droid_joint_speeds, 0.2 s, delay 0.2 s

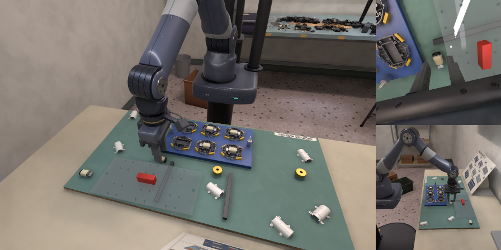R joints 10 50 73 0 57 79, 578 -89 50, 0 1 -100, 100 2 0, 32. Torso joints 473. Base. Camera 938 105 476, -74 -22 -63, -27 96 -3

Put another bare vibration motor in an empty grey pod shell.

[0.01, 0.07, 0.04, 0.00, -0.12, -0.01, 0.70, 0.000, 0.000, 0.000, 0.00]
